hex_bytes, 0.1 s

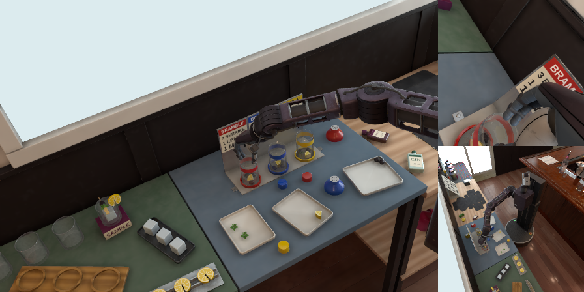R -39 862 946, 1 100 0, -77 1 64, 31, tips 13 17 105, 20 60 106, 6 61 105, -8 34 54, -18 33 48. Base. Camera 966, -9 64 76, 99 14 0

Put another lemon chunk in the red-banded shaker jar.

7FD7FC7DD8008008009EE8008008008008008008008008008017F880F800800800800800800
